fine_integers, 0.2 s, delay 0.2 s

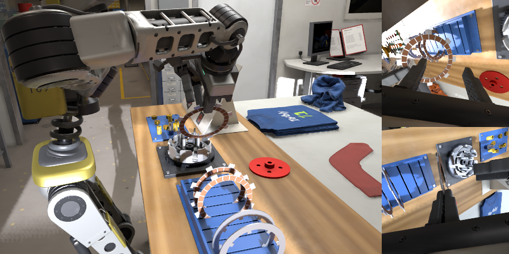R 282 -338 257, 10 51 -86, 15 84 52, 2. L 302 -228 234, -11 -63 -77, 65 54 -53, 66. Base. Camera -13 -915 468, 37 85 -37, 91 -41 -2
28197,-33832,25732,2724,29615,8270,206,30197,-22751,23431,10353,26347,-10006,6553,0,0,0

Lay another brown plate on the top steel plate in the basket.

28381,-31450,26404,2646,28357,11496,0,29833,-24104,24489,10445,25676,-11104,6553,-12,1,0
